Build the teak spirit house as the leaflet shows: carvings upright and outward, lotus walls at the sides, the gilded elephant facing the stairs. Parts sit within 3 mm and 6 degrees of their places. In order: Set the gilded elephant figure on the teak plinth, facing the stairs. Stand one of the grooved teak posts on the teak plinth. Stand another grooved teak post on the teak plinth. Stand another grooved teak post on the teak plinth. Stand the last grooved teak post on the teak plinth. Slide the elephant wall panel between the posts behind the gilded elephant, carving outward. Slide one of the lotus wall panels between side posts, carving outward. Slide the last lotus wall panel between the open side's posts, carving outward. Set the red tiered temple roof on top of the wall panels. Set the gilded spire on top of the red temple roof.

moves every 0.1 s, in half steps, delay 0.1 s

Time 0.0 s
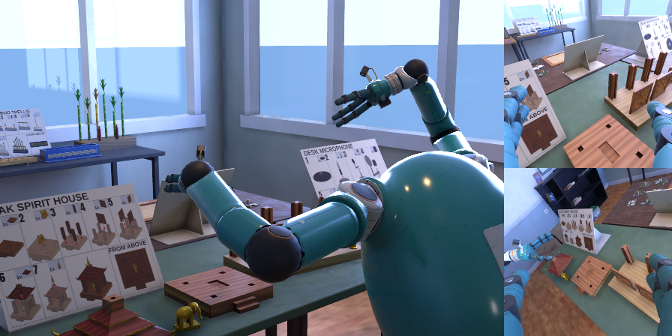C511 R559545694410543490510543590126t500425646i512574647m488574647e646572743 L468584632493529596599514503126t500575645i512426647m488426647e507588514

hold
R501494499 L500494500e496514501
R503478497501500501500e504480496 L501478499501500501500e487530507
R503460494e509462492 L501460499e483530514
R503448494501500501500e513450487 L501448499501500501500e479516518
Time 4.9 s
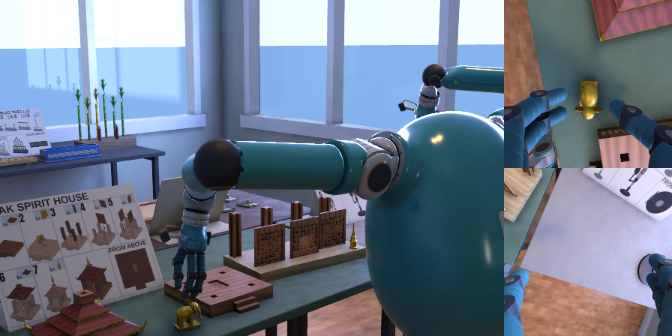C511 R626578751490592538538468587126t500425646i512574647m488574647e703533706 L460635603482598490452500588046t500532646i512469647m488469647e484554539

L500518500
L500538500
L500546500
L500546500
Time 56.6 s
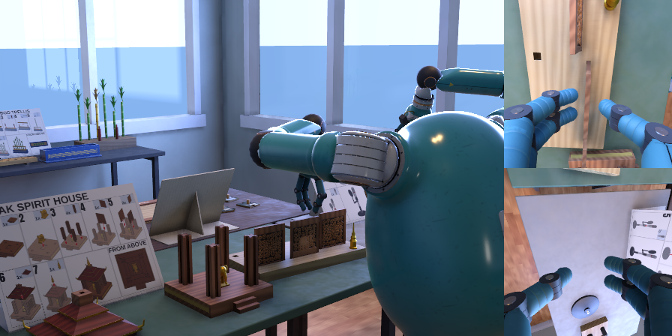C511 R622580748489593536439465571035t500474646i512526646m488525646e700536710 L542617714500600500556500417023t500521645i512481646m488481646e509565648

R524494518
R510498507
hold
R500500500501500499500
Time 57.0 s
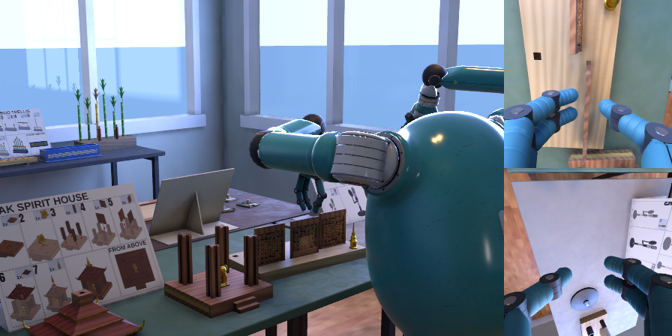C511 R626579751490592537439465571035t500474646i512526646m488525646e702534706 L542617714500600500556500417023t500521645i512481646m488481646e509565648

R500500500
hold
L500512500
L501530501499500499500
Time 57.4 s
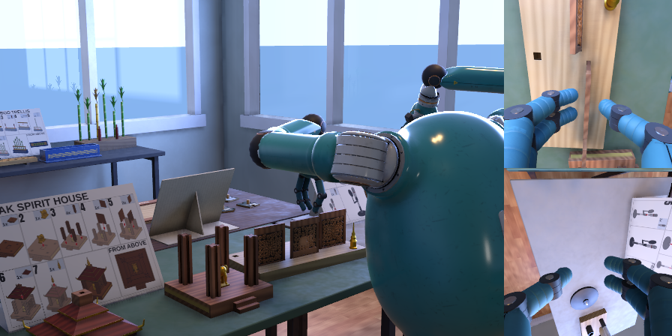C511 R626579751491592537439465571035t500474646i512526646m488525646e702534706 L542617714500600500556500417023t500521645i512481646m488481646e509565648

L501540501
L500540500t500499500i500501500m500501500
L500528500t500496500i500504500m500504500
L500514500
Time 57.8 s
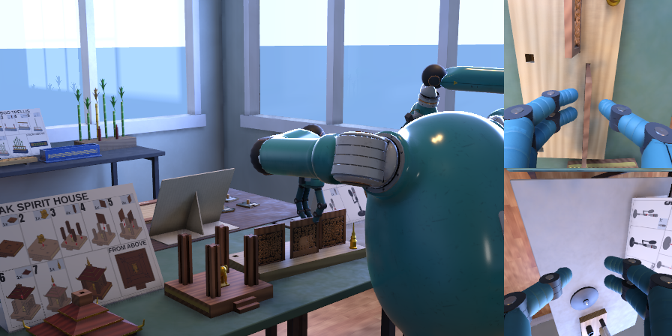C511 R626579751491592537439465571035t500474646i512526646m488525646e702534706 L542625715501600499556499417022t500520645i512482646m488481646e509569648

L500504500t500496500i500504500m500505500
L500504500t500496500i500504500m500505500
Lt500496500i500504500m500505500
Lt500496500i500504500m500505500
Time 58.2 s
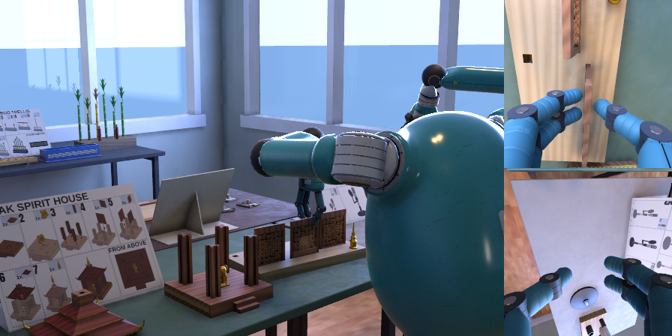C511 R626579751491592537439465571035t500474646i512526646m488525646e702534706 L542626715501600499556499417011t500515645i512486646m488487646e509570648

Lt500496500i500504500m500505500
Lt500496500i500504500m500505500
Lt500501500i500504500m500501500
Lt500499500i500501500m500501500
Lt500493497i500504498m500506497
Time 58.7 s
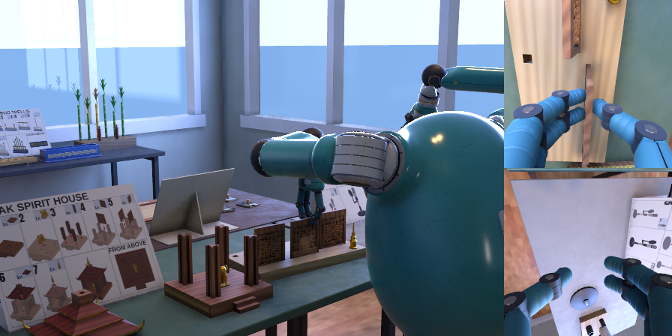C511 R626579751491592537439465571035t500474646i512526646m488525646e702534706 L542626715501600499556499417005t500513646i512491647m488491647e509570648

Lt500486494i500508496m500510496
Lt500483492i500511495m500513494
hold
Li500511495
hold
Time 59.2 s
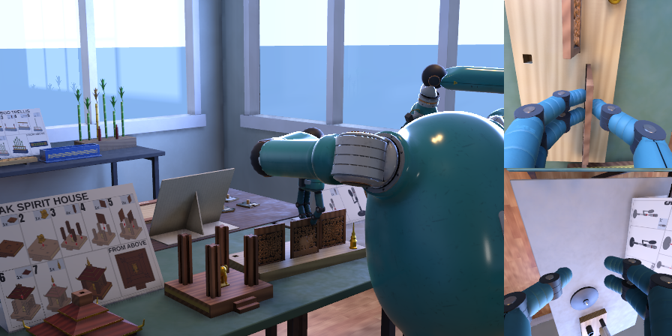C511 R626579751491592537439465571035t500474646i512526646m488525646e702534706 L542626715501600499556499417002t500510645i512491646m488492647e509570648

L500486500
L500466500
L500456500
L500456500
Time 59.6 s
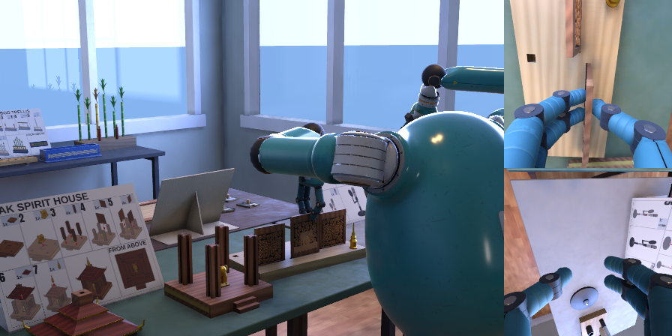C511 R626579751491592537439465571035t500474646i512526646m488525646e702534706 L542622715501600499556499417001t500510645i512492646m488492647e509568648

L500468500
hold
hold
hold
L500474500
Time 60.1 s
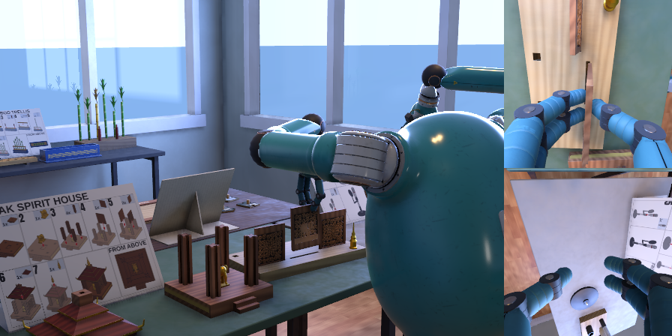C511 R626579751491592537439465571035t500474646i512526646m488525646e702534706 L542617715501600499556499417001t500510645i512492646m488492647e509565648

L500444500
L501416501500498500500
L497404500
L486398500501488501500e501430496
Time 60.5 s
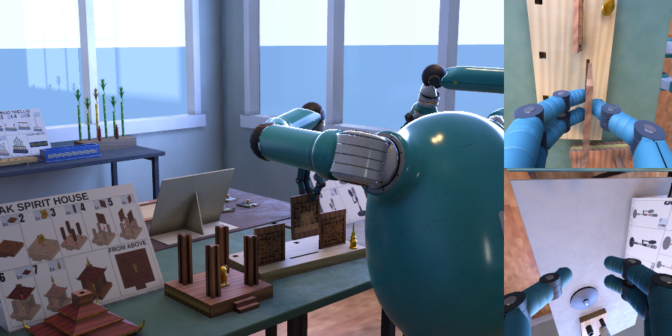C511 R626579751491592537439465571035t500474646i512526646m488525646e702534706 L542606715501600499556499417001t500510645i512492646m488492647e509558649

L472404497506476503500e493432487
L458426494510464504500e479452479
L445452493513452504500
L438472494513448501500
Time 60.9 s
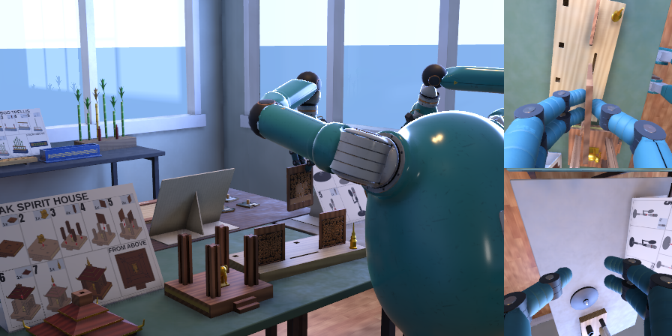C511 R626578751491592537439465571035t500474646i512526646m488525646e702534706 L537585714499600504569504428001t500510645i512492646m488492647e508545646

L438478494516448501500
L438488494516448501500
L439494493517448500500
L439496493517448497500
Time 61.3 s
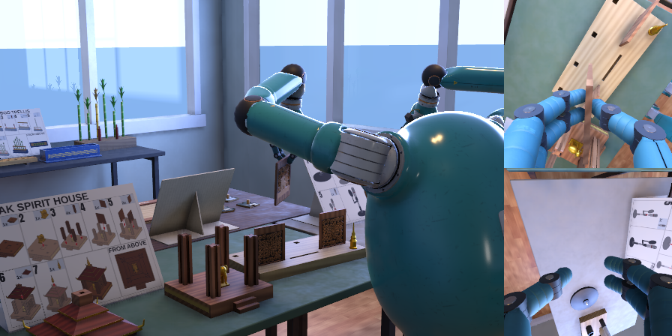C511 R626579751491592537439465571035t500474646i512526646m488525646e702534706 L523581713494599513592510462001t500510645i512492646m488492647e499543639

L438500491517448497500
L439500490517448494500
L442500487516448493500
L445500484514448492500
